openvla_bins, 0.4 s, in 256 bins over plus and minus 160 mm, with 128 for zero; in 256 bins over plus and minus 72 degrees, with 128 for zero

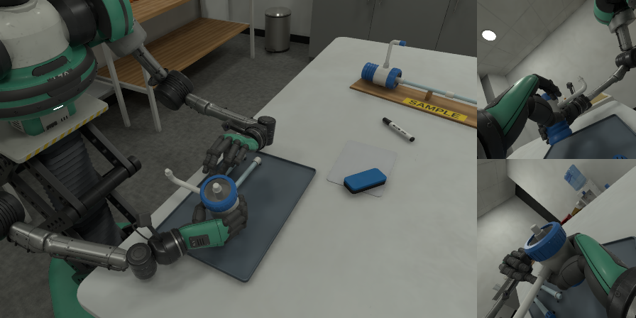R -25 86 800, 36 -61 71, 93 14 -35, 42, tips 18 19 122, 20 78 123, 4 74 125, -12 80 121, -29 83 109. L -57 34 819, -46 83 -32, 26 46 85, 31, tips 16 -24 125, 24 -70 126, 6 -70 126, -10 -41 64, -22 -40 58. Base. Camera 667, -4 -78 -63

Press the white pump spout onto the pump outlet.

143 137 121 113 136 122 71 128 128 128 128 128 128 128 128 128 128 128 128 128 127 129 160 150 157 171 133 105 80 128 128 128 128 128 128 128 129 128 128 128 129 128 128 129 128 128 128
